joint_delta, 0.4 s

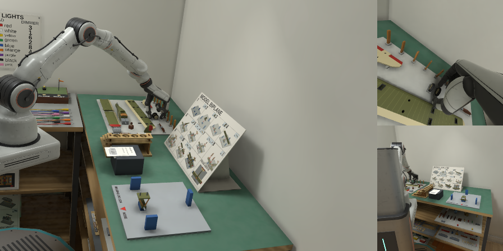R joints -5 47 77 -51 36 58, 835 10 30, 1 0 -100, 87 -49 1, 23, tips 21 36 176, 22 98 178, 9 62 105, -14 57 94, -30 55 85. Torso joints 485. Base. Camera -599 -1291 793, 74 56 -38, 64 -75 16

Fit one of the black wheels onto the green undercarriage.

R500500501499500501492t500506500i500494500m500500500r500500500l501500500 B500500500
